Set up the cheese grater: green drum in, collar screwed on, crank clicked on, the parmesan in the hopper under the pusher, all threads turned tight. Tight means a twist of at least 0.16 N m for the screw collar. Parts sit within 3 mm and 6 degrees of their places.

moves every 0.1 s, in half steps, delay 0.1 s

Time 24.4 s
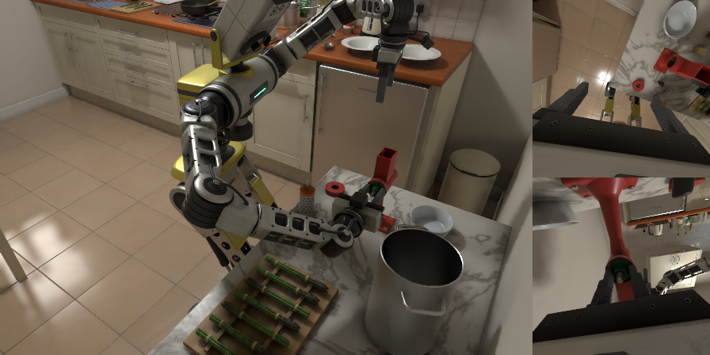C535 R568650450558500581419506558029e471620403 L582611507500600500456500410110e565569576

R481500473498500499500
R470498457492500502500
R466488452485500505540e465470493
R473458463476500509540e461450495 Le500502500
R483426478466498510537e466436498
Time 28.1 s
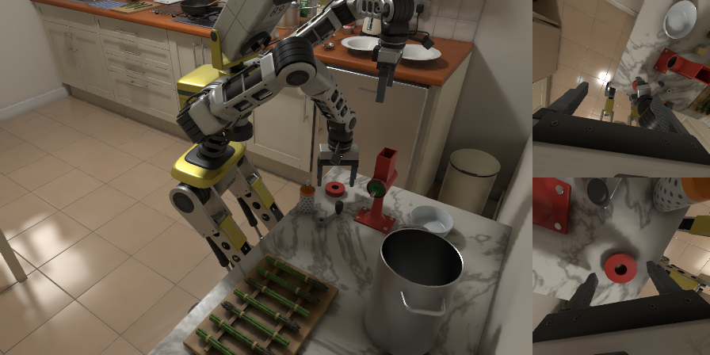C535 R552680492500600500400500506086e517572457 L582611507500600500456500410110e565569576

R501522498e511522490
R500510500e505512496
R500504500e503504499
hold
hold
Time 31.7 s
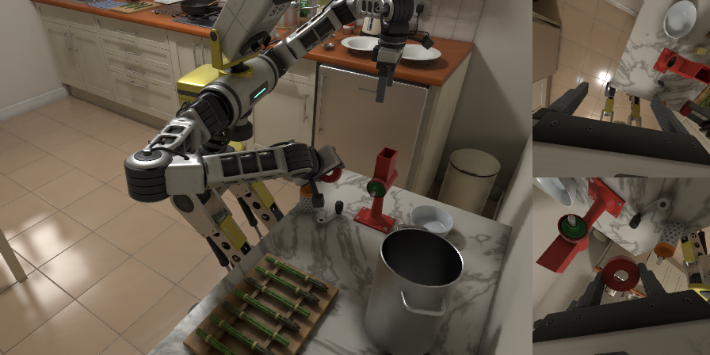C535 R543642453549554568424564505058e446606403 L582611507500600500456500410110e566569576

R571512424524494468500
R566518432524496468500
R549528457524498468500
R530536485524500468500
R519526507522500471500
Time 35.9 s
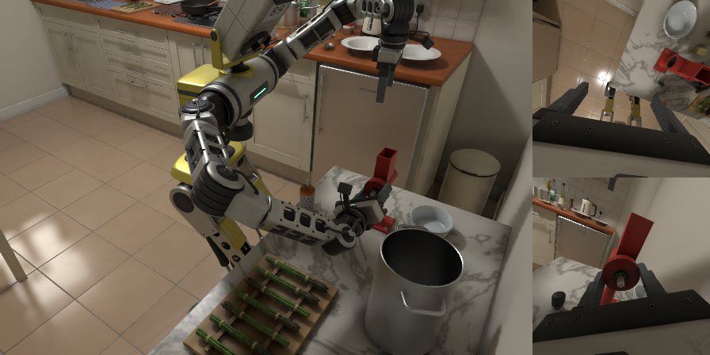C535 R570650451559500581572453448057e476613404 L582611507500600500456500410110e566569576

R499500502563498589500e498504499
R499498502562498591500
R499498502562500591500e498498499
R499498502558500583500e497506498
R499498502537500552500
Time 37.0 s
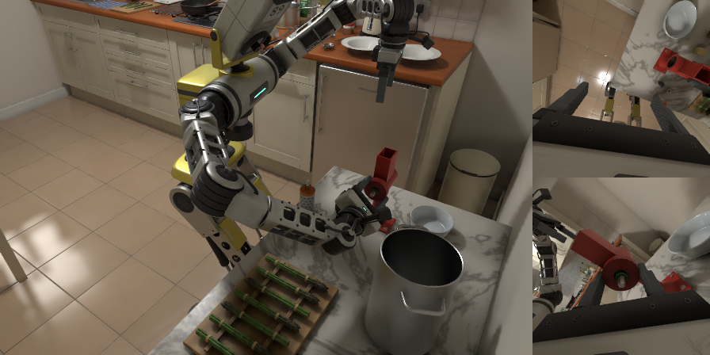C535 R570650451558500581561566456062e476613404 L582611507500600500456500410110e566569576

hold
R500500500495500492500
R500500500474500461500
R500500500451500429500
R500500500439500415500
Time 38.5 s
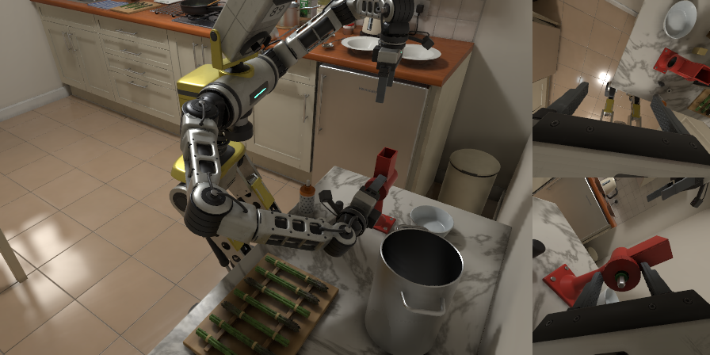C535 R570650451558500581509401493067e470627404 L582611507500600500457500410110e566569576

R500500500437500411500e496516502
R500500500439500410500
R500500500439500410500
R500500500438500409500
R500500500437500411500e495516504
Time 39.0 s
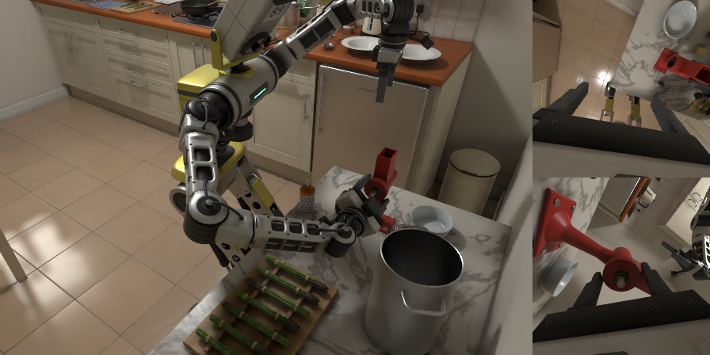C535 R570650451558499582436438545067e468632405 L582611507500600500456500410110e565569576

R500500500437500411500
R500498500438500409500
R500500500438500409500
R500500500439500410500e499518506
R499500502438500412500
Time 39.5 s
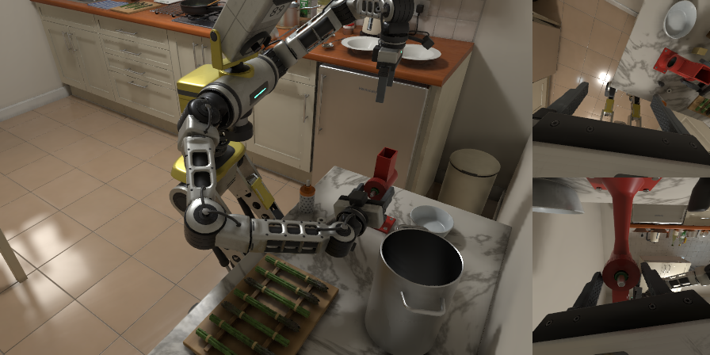C535 R570650451558500582423535554067e467638406 L582611507500600500456500410110e565569576

R499500502442500417500
R500500500463500448500
R501500498486500480500
R500500500
hold
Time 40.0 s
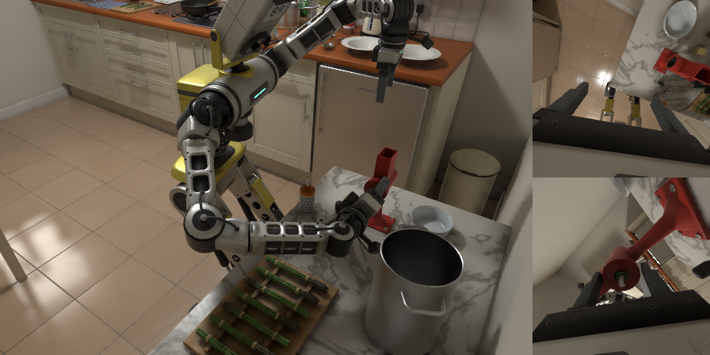C535 R570650451557500582459587529067e467642408 L582611507500600500456500410110e566569576

hold
R500500500500500500486
hold
hold
hold
R500500500505500508500
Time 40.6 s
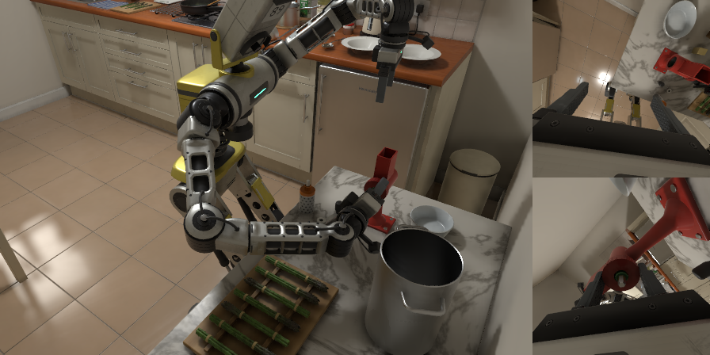C535 R570650451557500582459587529058e467642408 L582611507500600500456500410110e565569576

R500500500526500539500
R500500500549500571500
R500500500560500587500e503474490
R500500500562500591500
R500500500562500591500
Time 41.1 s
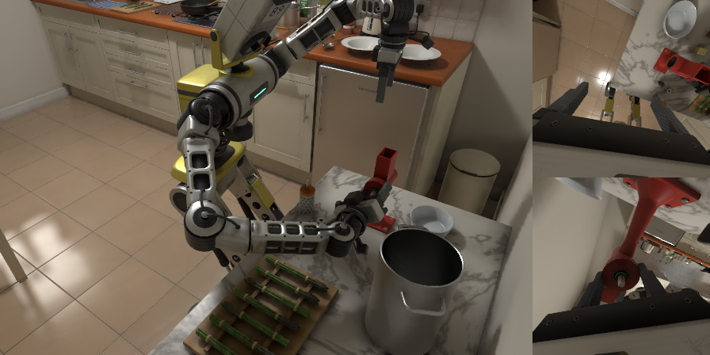C535 R570650451558499582429549550058e467639407 L582611507500600500456500410110e565569576

R500502500562500591500
R500502500562498591500e509474493
R500502500561498590500
R500502500561498590500
R499502502563500589500
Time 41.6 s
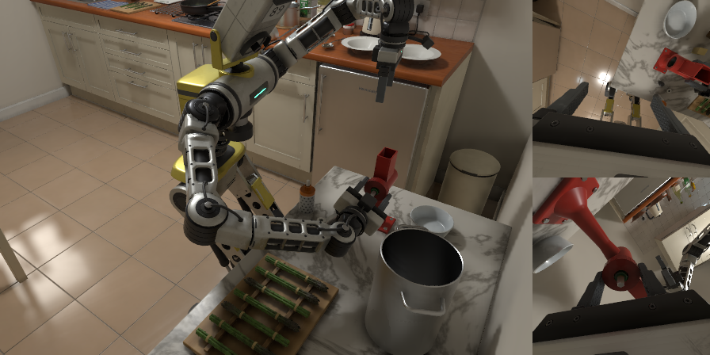C535 R570650451558499581429452551058e468633405 L582611507500600500456500410110e565569576

R499502502563500589500
R499502502562498591500e509474496
R499502502562498591500
R499502502563498589500
R499502502563498589500
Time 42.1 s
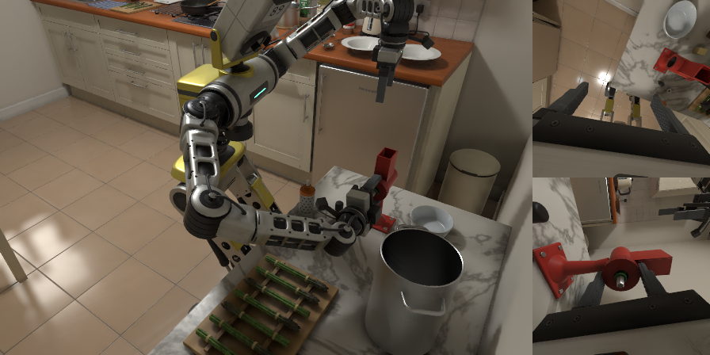C535 R570650451559499581504400496058e470626404 L582611507500600500456500410110e566569576

R499502502562498591500e508476498
R499500502562498591500
R499500502562500591500
R499500502562500591500e512476500
R499500502563498589500
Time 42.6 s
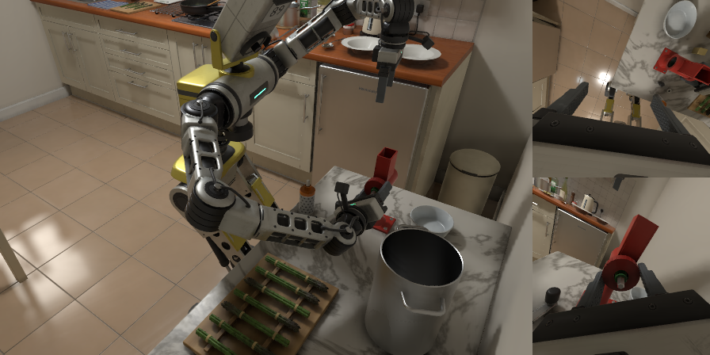C535 R570650451559500581567444451058e472622403 L582611507500600500457500410110e565569576

R499500502562498588500
R499500502562498588500
R499500502562498591500e513472501
R499500502560498587500
R500500500537498555500
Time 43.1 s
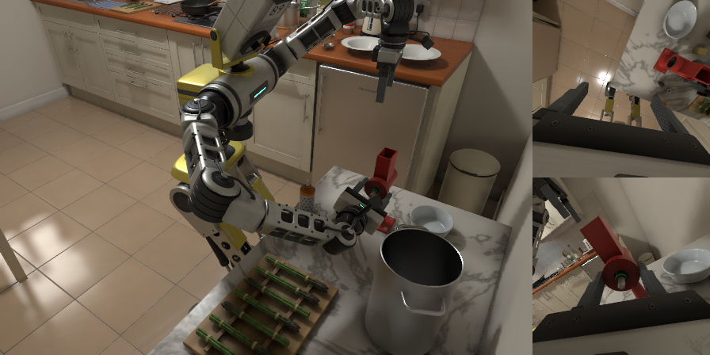C535 R570650452558501582571550450058e475614404 L582611507500600500457500410110e565569576

R500498500516500521500
hold
R500500500
R500500500502500501517
hold
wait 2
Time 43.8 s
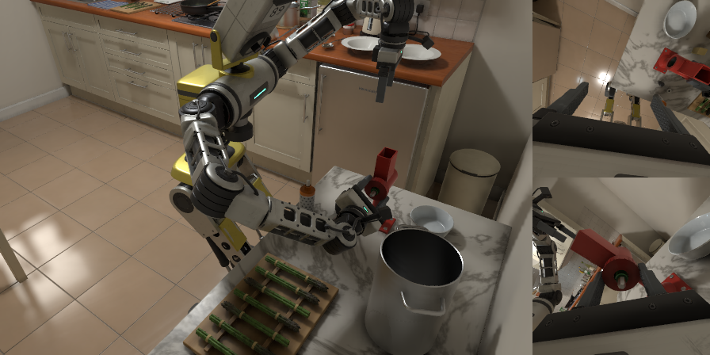C535 R570650452558500582562565456058e476614404 L582611507500600500456500410110e565569576

hold
hold
R498500499
R489500487
R480500472
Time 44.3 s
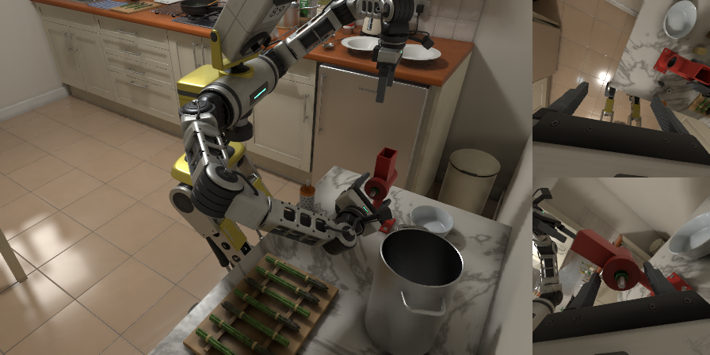C535 R569650451558500582562566456076e475614404 L582611507500600500456500410110e565569576

R472500458
R468500453495500497472
R474500461472498481500
R482498475450496463500
R489494484439492454500
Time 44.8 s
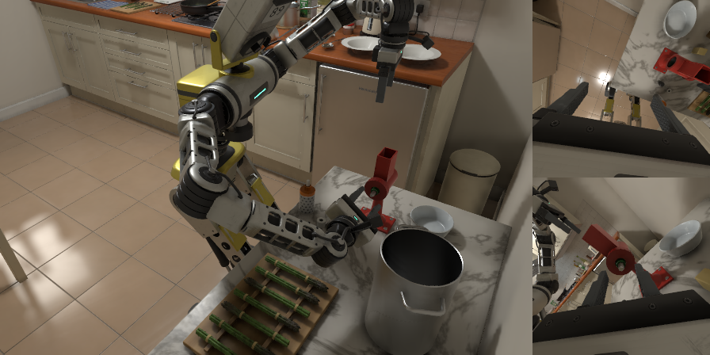C535 R562650441557508582570547446048e467612402 L582611507500600500456500410110e565569576

R491490488435490452500
R495486492435486452500
R494484499437482453500
R491488507437478453500
R487494511438474456500e486480501
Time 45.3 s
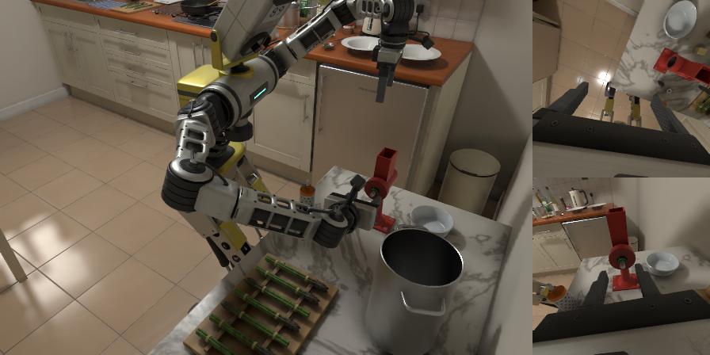C535 R560647439555529578583484447048e462608402 L582611507500600500457500410110e565569576

R483502513439472457500e487476502
R482508515438468459500e487482502
R481510517440464460500e490488501
R482510515442462461500
R482510515444458462500
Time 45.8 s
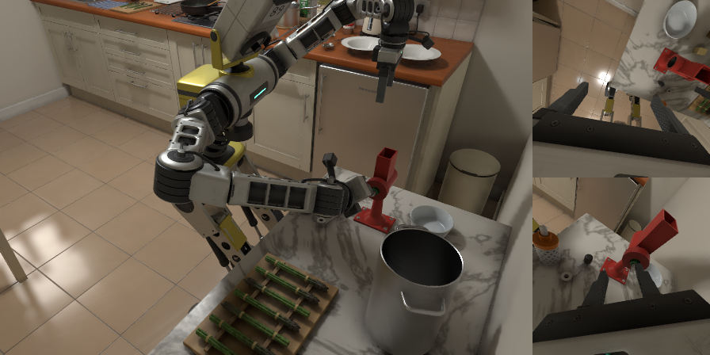C535 R556648443549552570575434497048e459604402 L582611507500600500456500410110e565569576

R482512515444456465500
R482512515445452467500
R480514514447448468500
R481514512448446469500
R481514512449444472500
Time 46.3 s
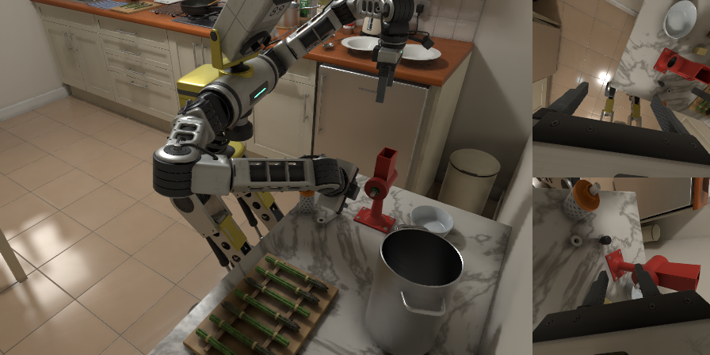C535 R551651447540571558538430560048e458601403 L582611507500600500456500410110e566569576

R481512512452442476500e511478504
R481512512453440477500
R481512512454438480500
R481512512457436482500
R481514512460432485500
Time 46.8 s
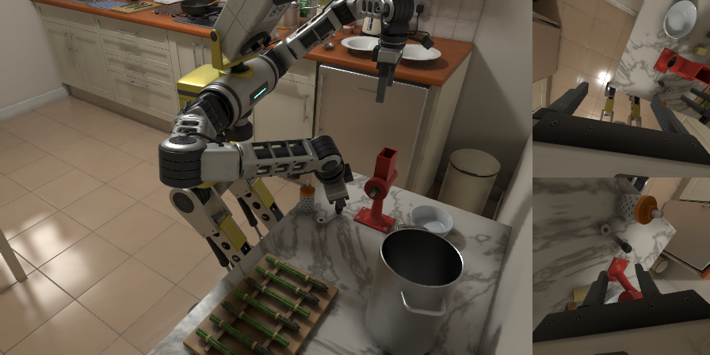C535 R546655450529586541480463591048e462597404 L582611507500600500456500410110e565569576

R481514512461430488500
R482514510461430491500e530480508
R482516510465430493500e531476511
R482516510465428496500
R482516510469426498500
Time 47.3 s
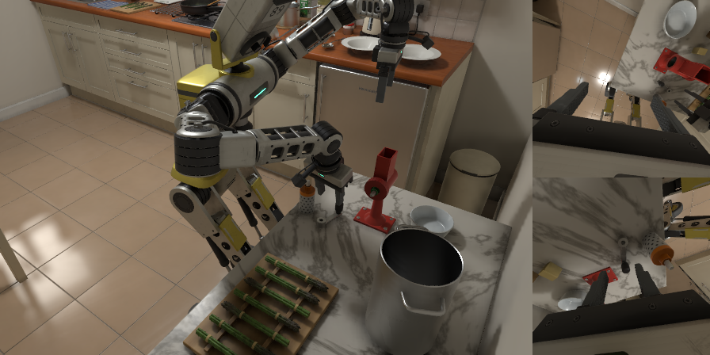C535 R541659453516596524424497565048e469593406 L582611507500600500457500410110e565569576

R483516509471424501500
R485518505472424504500
R487520502474424508500e545488518
R490518501478430510500e543488518
R496512500486456508500
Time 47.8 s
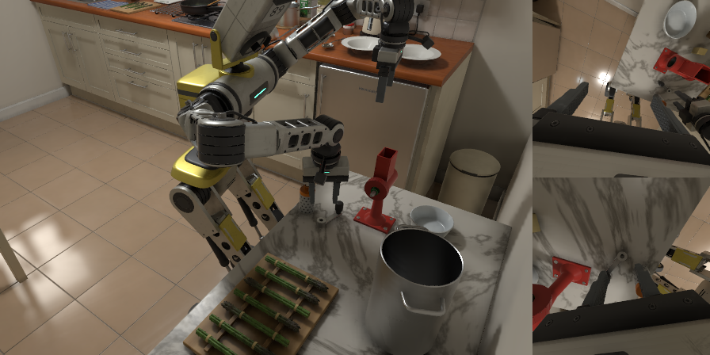C535 R537663455503600504400503499048e480590409 L582610507500600500456500410110e565569576

hold
R501500498500498500500
hold
hold
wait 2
R500510500
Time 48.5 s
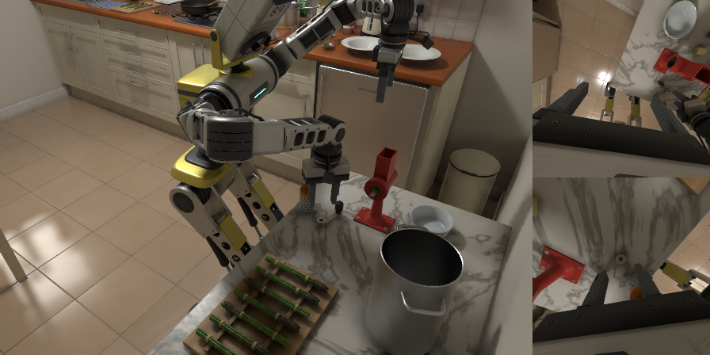C535 R537665454500600500401500485048e483589411 L582611507500600500456500410110e565569576

R500524500500502500500
R500546500
R500560500500502500500
R500560500
R500548500
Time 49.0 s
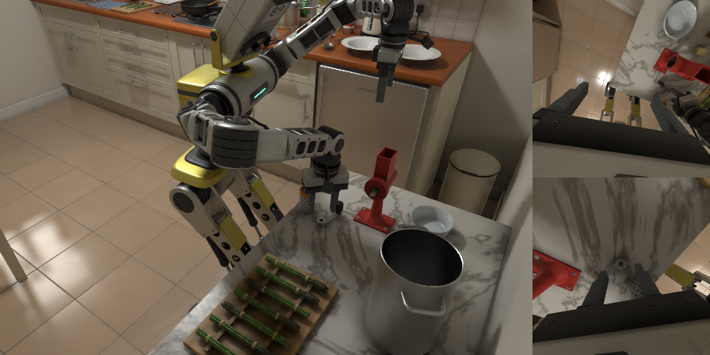C535 R537673454500600500401500487048e486593410 L582611507500600500456500410110e565569576

R500534500
R500522500e508504502
R500512500
hold
R500500500
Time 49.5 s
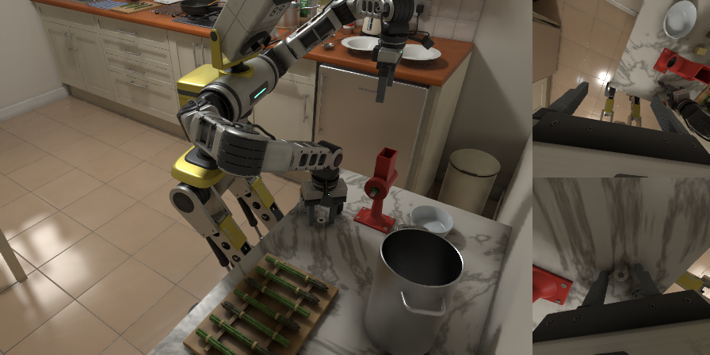C535 R537682454500600500401500487048e488596410 L582611507500600500456500410110e565569576

R500498500500500500460
R500500500500500500460
R500500500500500500460
hold
hold
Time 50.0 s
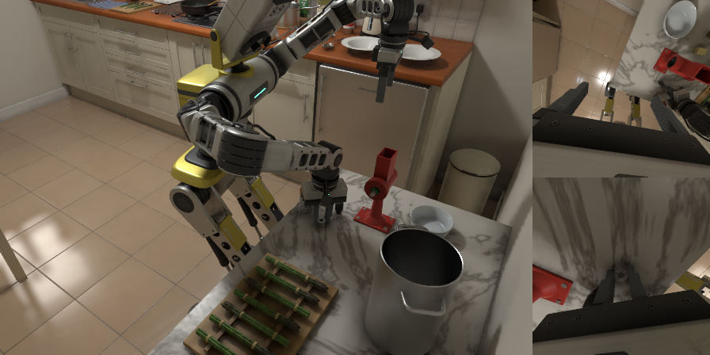C535 R537682454500600500401500487023e488596410 L582611507500600500456500410110e566569576

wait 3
R500486500
R500474500503504499500
R504468500514528492500
R511468497526554488500
R514470492533568487500
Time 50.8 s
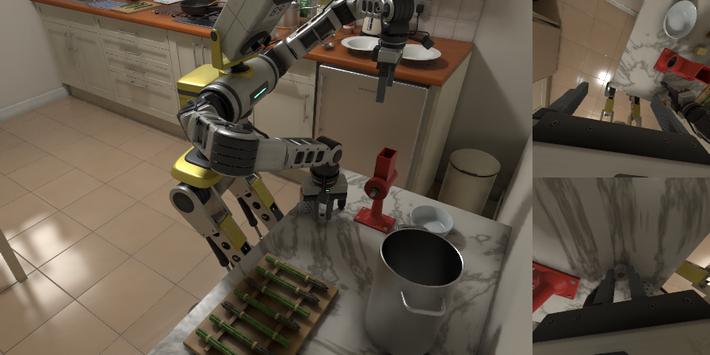C535 R537677454504600507400504501023e485595409 L582611507500600500456500410110e566569576

R518472490538570490500e432514478
R519476488542570492500
R521476484544568496500
R521476484547566503500
R521478484550564506500
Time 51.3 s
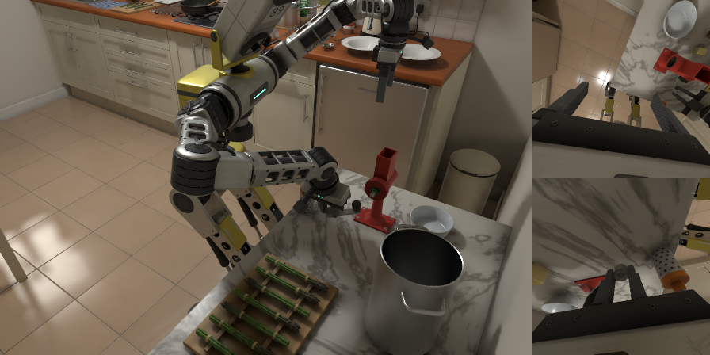C535 R542669451524591534422497563023e467601403 L582611507500600500456500410110e565569576

R522478483552562510500
R520478482554558511500
R520478482556554515500
R518478481559552519500
R521478480561548522500e487514499
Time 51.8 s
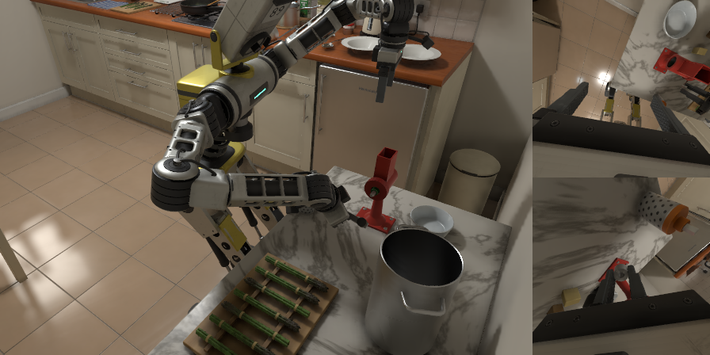C535 R548663446541570558468451581023e457608402 L582611507500600500456500410110e565569576

R521476480562544525500e496510500
R520476482565540527500
R520476482567536528500
R520474482568530531500
R522474483568526534500
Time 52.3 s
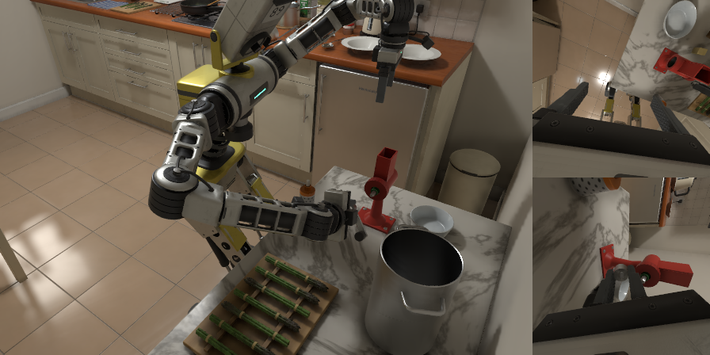C535 R553657441553541574512410542023e455612402 L582611507500600500457500410110e565569576

R524474484570522535500
R526476488572518536500
R525478496572512536500
R521482503567506533500
R511488504542504520500
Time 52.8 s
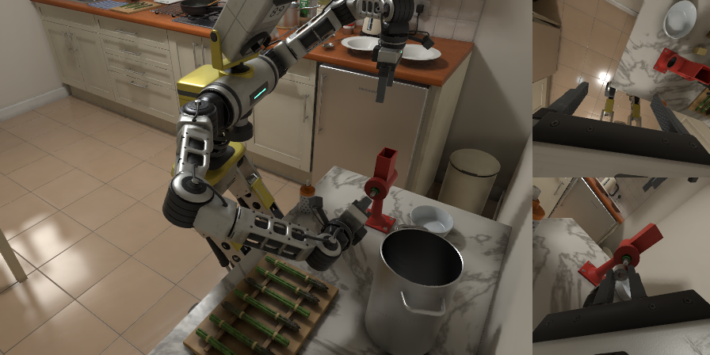C535 R560651438558507582545414476023e461618402 L582611507500600500456500410110e565569576

R503496502e509498501
R499500502502500501500
R502500501
hold
hold
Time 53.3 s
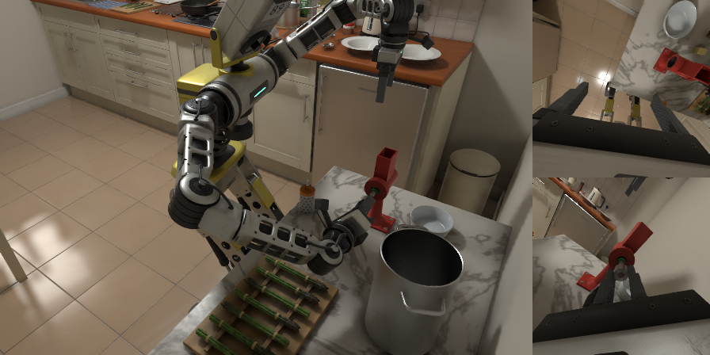C535 R561650438558500581550421465023e464619402 L582611507500600500457500410110e566568576

hold
hold
R506500510503500499500
R514500520506498501500
R516500524
R514500520
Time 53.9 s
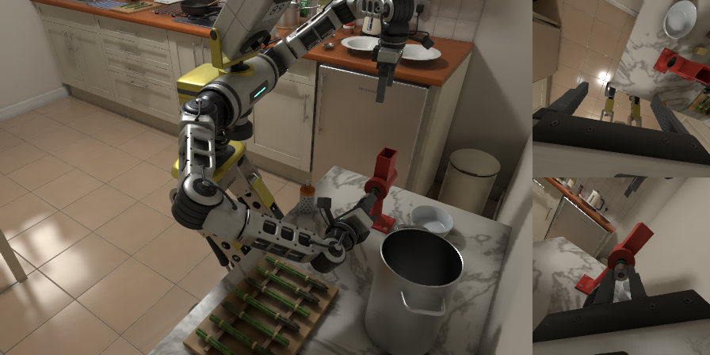C535 R563650441557498582550422463023e466620402 L582611507500600500457500410110e566568576

R514500520
R514500520499500497500
R511500516495500492500
R508500510491500488500
R505498508492500486500
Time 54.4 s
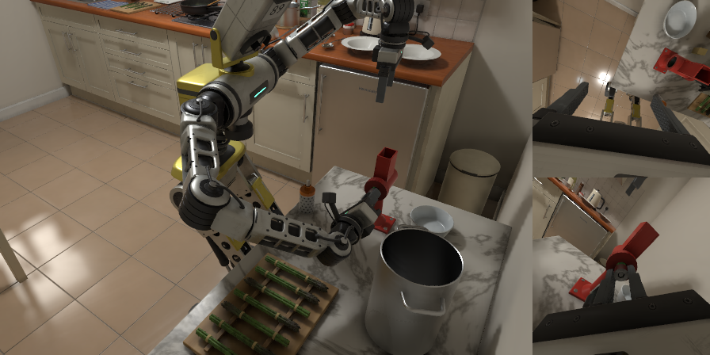C535 R566650445557498582548419465023e469621403 L582611507500600500456500410110e566568576

R505498508493500489500
R505498508497500493500
hold
hold
R508498514
R512498519
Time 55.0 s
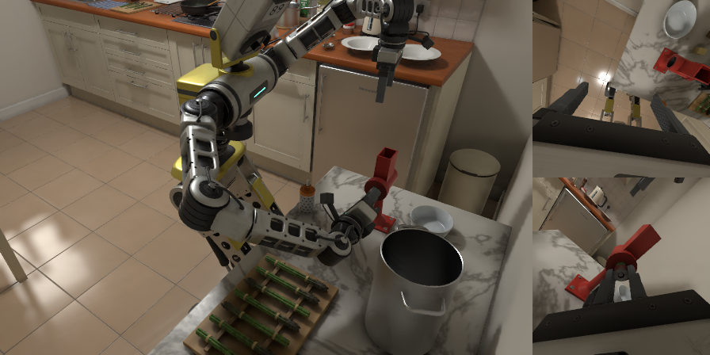C535 R566650445557498582542415469023e469621403 L582611507500600500456500410110e566568576

R516500524
R518500525
R519498527
R517498526
hold
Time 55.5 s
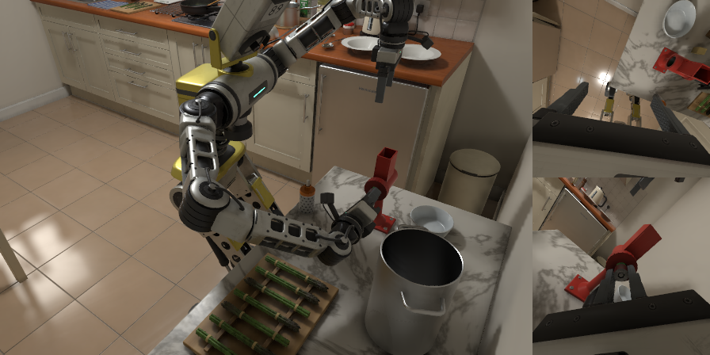C535 R566650446557498582542415469023e469621403 L582610507500600500456500410110e566568576

hold
R512498519
R506498510
R499498502
R494498494
R493498491
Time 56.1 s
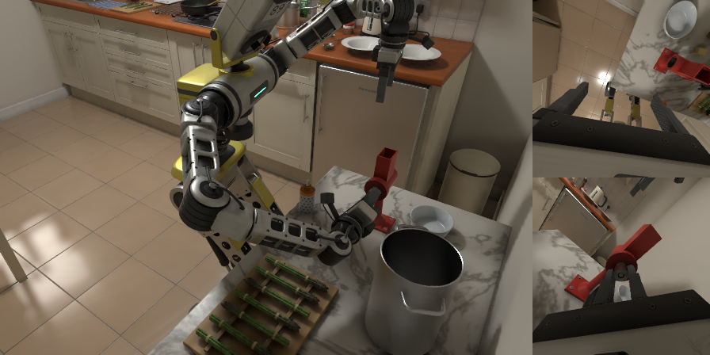C535 R566650446557498582542415469023e469621403 L582611507500600500457500410110e566568577

L499500497
hold
hold
R500500500
R504500505
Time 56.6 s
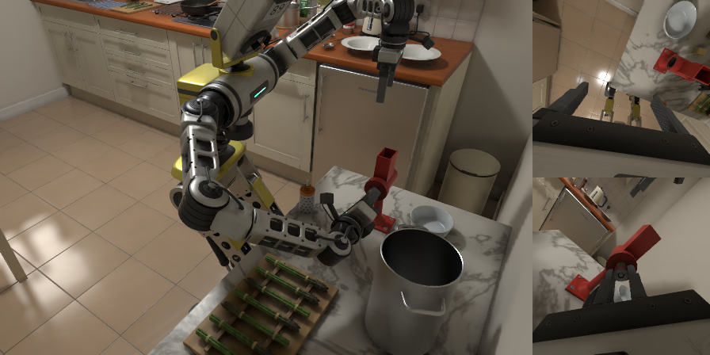C535 R566650445557498582542415469023e468621403 L582611507500600500457500410110e566568576

R505500508
R504498505500500500521 L501500503
hold
R498500499
R488504488
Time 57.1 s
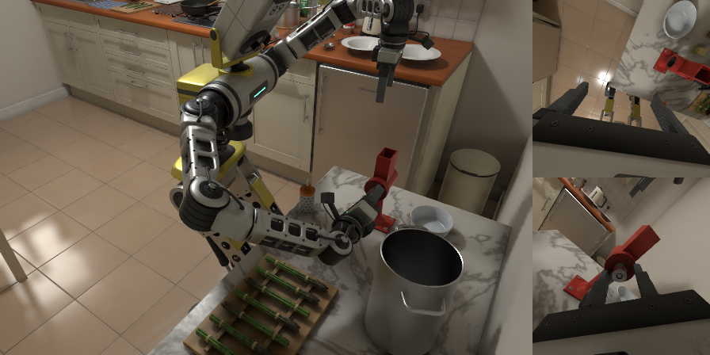C535 R566650446557498582542415469044e469621403 L582611507500600500456500410110e566568576

R481502473
R470500457
R465496449500500500506e473488495
R472474458e473480495
R481446473e474476496
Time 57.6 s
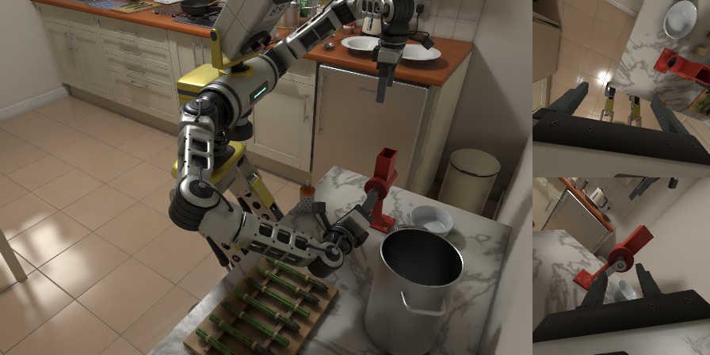C535 R560649436557498582542415469050e464620402 L582611507500600500457500410110e566569576

R489428487
R495422492
R498420496
R498418499
R500416500
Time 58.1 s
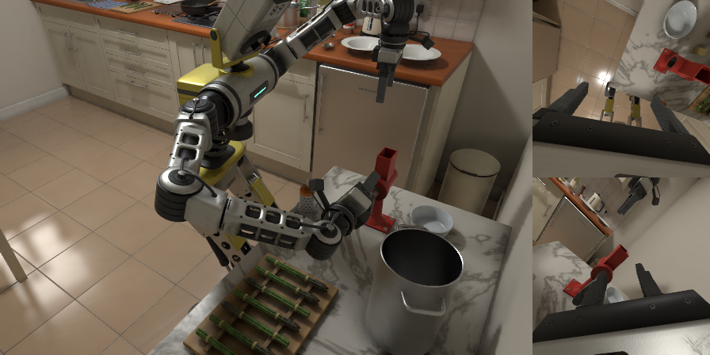C535 R557629433557498582542415469050e458614402 L582611507500600500456500410110e566568576

R504418500
R513422498
R520428498498500499500e520470502
R527454497491500495500e524474503
R530482497484500493500
